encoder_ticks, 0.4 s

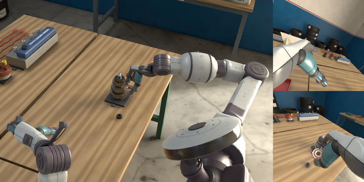R joints 111 111 -65 130 68 -67 87, 542 -576 187, 30 22 -93, 60 -80 0, 27, tips 21 27 153, 22 92 154, 9 56 78. L joints 94 23 -19 122 50 -88 80, 727 11 395, 20 -82 -53, -98 -13 -15, 119, tips 21 13 152, 30 -130 154, 6 -130 154. Torso joints 285. Camera 215 795 1293, 16 -76 -62, -96 -26 7
3313,3308,1303,3530,2823,1285,3039,27,21,27,153,22,92,154,9,56,78,3122,2310,1831,3437,2618,1052,2960,119,21,13,152,30,-130,154,6,-130,154,285

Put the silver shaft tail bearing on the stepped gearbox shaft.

3286,3221,1364,3399,2787,1195,3072,12,25,52,148,25,68,149,9,56,78,3123,2310,1831,3437,2618,1052,2960,119,21,13,152,30,-130,154,6,-130,154,285
